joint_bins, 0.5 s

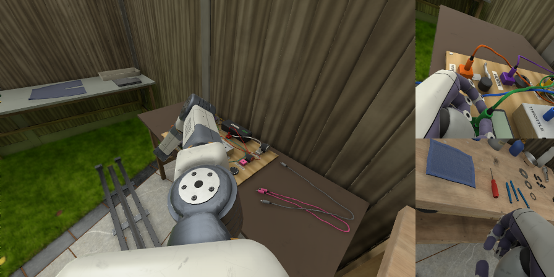R joints -46 70 68 124 79 -79 16, 392 -471 1064, 0 0 -100, 100 0 0, 6, tips 18 32 106, 18 62 108, 7 44 74, -10 40 66, -22 39 59. L joints 103 89 133 75 -24 -61 -67, -25 863 851, 69 53 -49, 62 -78 2, 0, tips 17 -36 107, 19 -58 109, 7 -46 62, -11 -44 56, -22 -42 51. Torso joints 703. Base. Head 85 36. Camera 58 87 1430, 7 80 -59, 100 -9 0

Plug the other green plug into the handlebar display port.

128 128 128 128 128 128 128 18 128 128 128 128 128 128 128 128 128 128 128 128 128 128 128 130 131 129 126 125 129 127 0 129 123 124 129 132 124 128 129 129 128 128 128 128 128 128 128 128 128 128 128 128
